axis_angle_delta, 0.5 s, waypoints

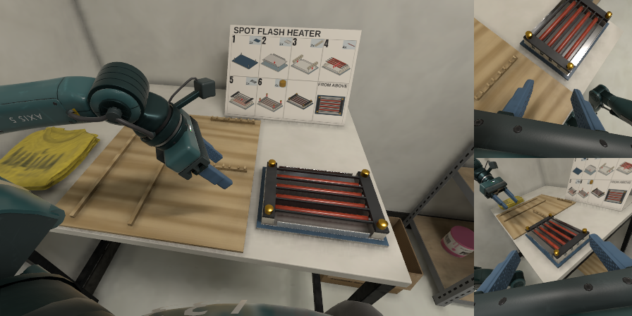R 436 -244 196, 29 91 -31, 95 -30 0, 110. L 367 197 159, 39 -42 -82, -74 -68 -1, 60. Base. Camera 104 36 471, 66 31 -68, 43 -90 0

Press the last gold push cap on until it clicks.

done
